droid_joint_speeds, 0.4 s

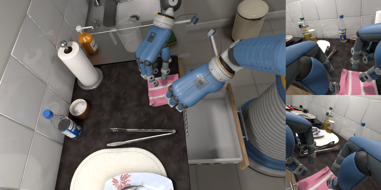R joints 121 23 38 97 -11 -6 -30, 728 -8 1005, -4 32 -95, 77 61 17, 8, tips 26 51 198, 29 99 200, 11 70 120, -18 64 107. L joints 129 11 41 123 55 64 -14, 664 74 1003, 33 -25 -91, -79 -60 -12, 8, tips 27 -51 198, 29 -99 200, 10 -70 120, -18 -65 107. Torso joints 287. Camera 645 490 1774, 18 -48 -86, -98 0 -20

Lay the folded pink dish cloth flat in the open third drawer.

[0.24, -0.11, -0.33, 0.71, 0.42, 1.21, 0.30, 0.95, 0.000, 0.000, 0.000, 0.000, 0.000, 0.000, 0.000, 0.000, 0.000, 0.000, 0.000, 0.000, -0.08, 0.22, -0.21, 0.07, -0.97, -0.34, -0.22, 0.95, 0.000, 0.000, 0.000, 0.000, 0.000, 0.000, 0.000, 0.000, 0.000, 0.000, 0.000, 0.000, 0.000]
